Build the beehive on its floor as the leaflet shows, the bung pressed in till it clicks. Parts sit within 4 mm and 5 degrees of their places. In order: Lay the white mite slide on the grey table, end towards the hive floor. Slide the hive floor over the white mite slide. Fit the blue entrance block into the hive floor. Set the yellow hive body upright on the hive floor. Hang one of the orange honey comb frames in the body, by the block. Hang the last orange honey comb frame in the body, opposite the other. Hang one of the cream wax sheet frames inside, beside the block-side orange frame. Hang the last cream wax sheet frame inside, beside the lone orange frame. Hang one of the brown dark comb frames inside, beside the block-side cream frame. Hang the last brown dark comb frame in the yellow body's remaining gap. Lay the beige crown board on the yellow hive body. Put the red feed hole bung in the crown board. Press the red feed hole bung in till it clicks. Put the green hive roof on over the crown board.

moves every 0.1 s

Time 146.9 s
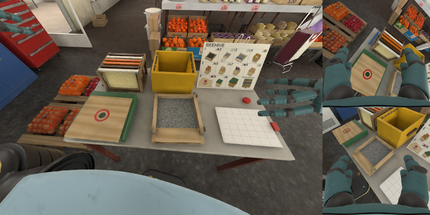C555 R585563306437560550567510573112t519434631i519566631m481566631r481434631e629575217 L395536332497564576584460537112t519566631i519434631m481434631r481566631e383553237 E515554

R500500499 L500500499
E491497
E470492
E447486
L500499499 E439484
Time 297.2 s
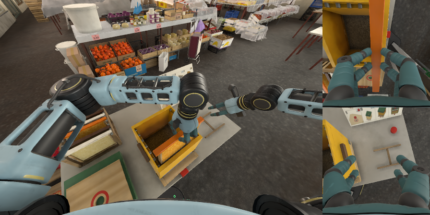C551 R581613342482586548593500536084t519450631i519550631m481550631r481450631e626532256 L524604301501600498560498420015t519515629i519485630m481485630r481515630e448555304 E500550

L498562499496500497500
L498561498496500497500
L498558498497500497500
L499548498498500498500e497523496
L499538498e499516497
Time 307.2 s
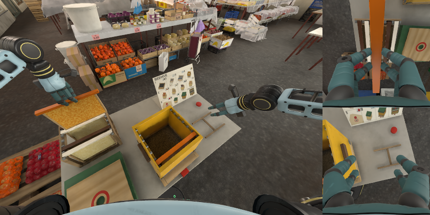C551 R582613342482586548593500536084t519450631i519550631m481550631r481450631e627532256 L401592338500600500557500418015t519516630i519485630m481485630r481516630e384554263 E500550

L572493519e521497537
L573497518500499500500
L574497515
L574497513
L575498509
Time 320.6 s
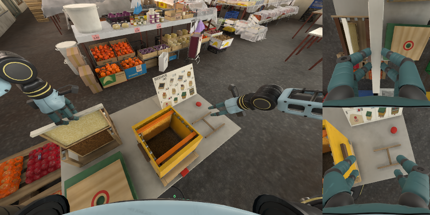C551 R582613343482586548593500536084t519450631i519550631m481550631r481450631e627532257 L414593314500600500556500417015t519515629i519484630m481485630r481515630e379553248 E500550

L569494524500499500500
L570497524
L570498522
L571500520
L573500516e537494554
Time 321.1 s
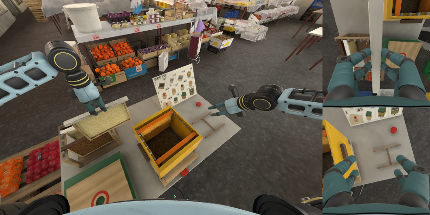C551 R582613342482586548593500536084t519450631i519550631m481550631r481450631e627532256 L441592324499600500557500418015t519515629i519484630m481485630r481515630e388550271 E500550

L574500512500499499500e542491551
L575500506
L575500500501499499500
L574499493
L573499487501499499500
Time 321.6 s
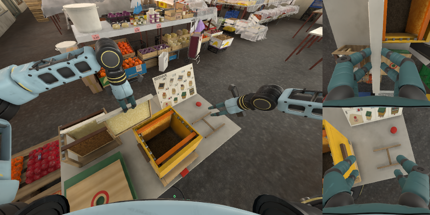C551 R582613342482586548593500536084t519450631i519550631m481550631r481450631e626532256 L470592327499600500558500418015t519515629i519484630m481485630r481515630e405547289 E500550

L572499481t500471483
L571500476
L569500471500499499500e552493521
L567500468
L565500466
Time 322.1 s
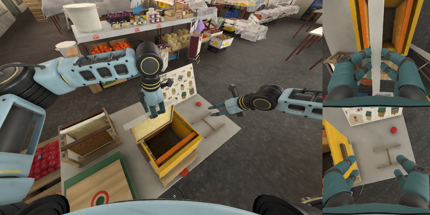C551 R582613342482586548593500536084t519450631i519550631m481550631r481450631e626532256 L498592318499600500559500419015t519515629i519484630m481485630r481515630e425545300 E500550

L561500466500499499500
L552500471
L540499477
L524499485
L511499492
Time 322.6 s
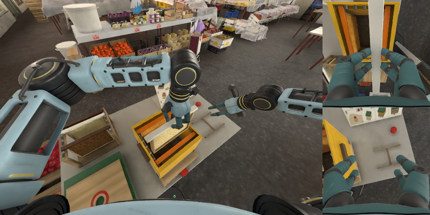C551 R581613342482586548593500536084t519450631i519550631m481550631r481450631e626532256 L518592309499600500560500420015t519515629i519484630m481485630r481515630e442543303 E500550

hold
hold
hold
hold
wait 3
L497500498
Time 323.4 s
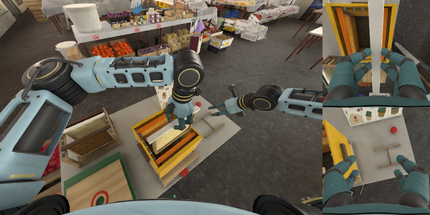C551 R581613342482586548593500536084t519450631i519550631m481550631r481450631e626532256 L519592308500600500560500420015t519515629i519484630m481485630r481515630e443544303 E500550

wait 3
L499499499
hold
hold
L499508499
L499519499
